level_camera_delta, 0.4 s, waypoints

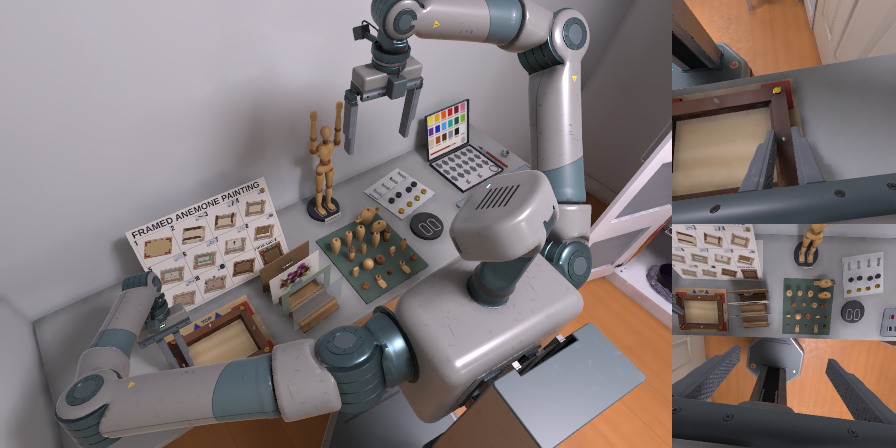R 114 532 697, 0 100 0, 88 0 47, 128. L -359 1086 410, 26 88 -38, -83 0 -56, 23. Base. Camera 1132, 4 76 65, 100 -5 0

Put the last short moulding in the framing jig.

R500500500 L504504502503499503478 B500500500
